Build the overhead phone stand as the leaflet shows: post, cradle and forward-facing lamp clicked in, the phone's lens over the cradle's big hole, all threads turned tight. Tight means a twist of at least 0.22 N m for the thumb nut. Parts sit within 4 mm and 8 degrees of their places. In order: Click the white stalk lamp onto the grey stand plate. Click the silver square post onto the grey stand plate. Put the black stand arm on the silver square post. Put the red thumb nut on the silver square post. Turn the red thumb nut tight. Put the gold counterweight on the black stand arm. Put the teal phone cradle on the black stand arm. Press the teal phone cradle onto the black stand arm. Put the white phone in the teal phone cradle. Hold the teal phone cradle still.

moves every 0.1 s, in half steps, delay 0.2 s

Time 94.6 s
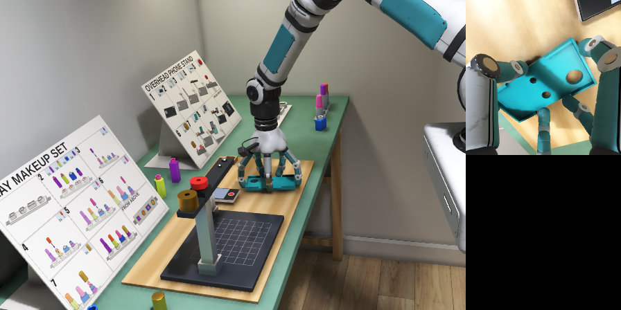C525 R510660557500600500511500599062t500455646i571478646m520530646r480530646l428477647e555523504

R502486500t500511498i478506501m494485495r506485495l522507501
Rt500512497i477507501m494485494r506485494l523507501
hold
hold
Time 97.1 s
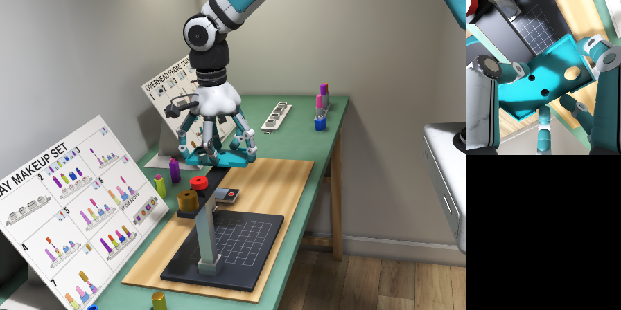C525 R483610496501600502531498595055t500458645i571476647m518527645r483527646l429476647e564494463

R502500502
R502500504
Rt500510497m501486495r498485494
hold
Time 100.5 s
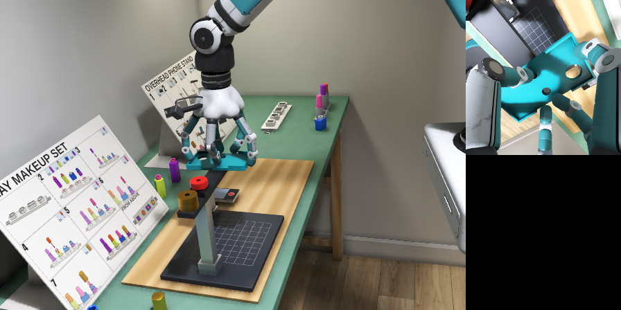C525 R484612496497600500531501595040t500466644i568479647m512516640r485527645l432477647e564493464

R502500500t500488501i497501502m505506503r497504500
Rt500490500m505506503r497504501l503500502
Ri498500502m505506503r496505501l503499502
Ri499499501m504506502r496505501
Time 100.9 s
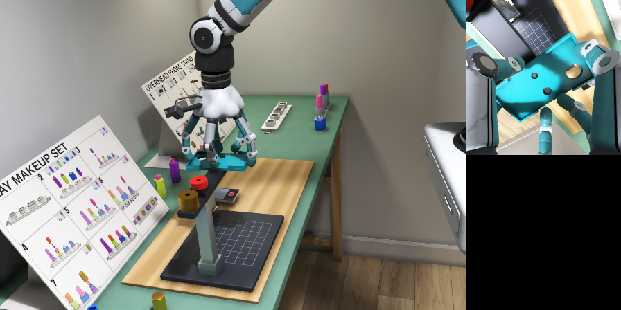C525 R484612496497600500531501595059t500449647i568479649m516523644r483530644l431477648e564493464

Ri501498501m504505501r497505501l500497501
hold
hold
Ri508498498m503505500r497504500l492499498
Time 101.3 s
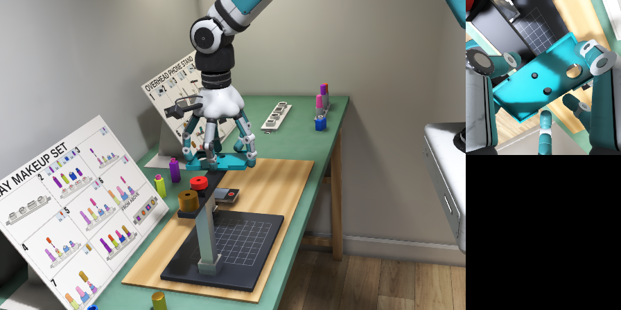C525 R484612496497600500531501595075t500443647i569478650m522530647r479536645l431475650e564493464

Ri509499498
Ri509499498m503505500r497504500
Ri508499498m503505500r497504499l496500499
Ri507498498m506508500r496504500l494499499
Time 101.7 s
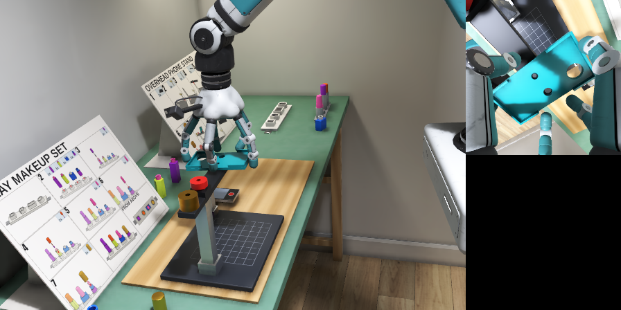C525 R484612496497600500531501595081t500443647i576477649m525534647r476540645l424474649e564493464

R502494500i508496498r495502501l492498499
R502488500i505497499r495501501
R500482498
R496476496500500498500r498500501
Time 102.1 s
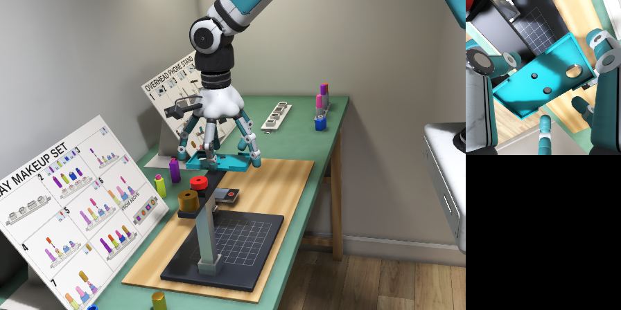C525 R484612496497600500531501595091t500443647i585474646m530542647r472543646l417472647e564493464

R494480496500500496500
R496492496500500496500i500499500
R498500498
hold
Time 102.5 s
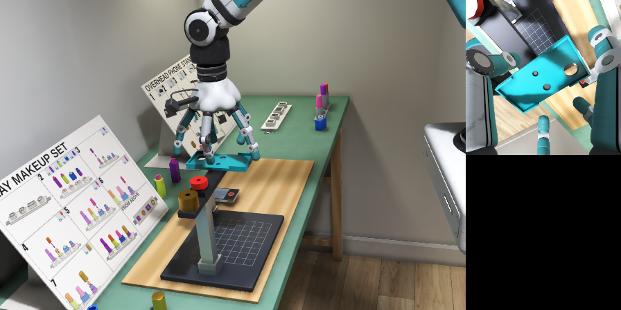C525 R483608496499600500531500595093t500443647i586473646m531543647r469543647l415472647e565493463

R502500500
hold
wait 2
Rt500508500i509497495m492489500r508488500l490497494
Rt500527501i520493487m492489502r508489502l481495488
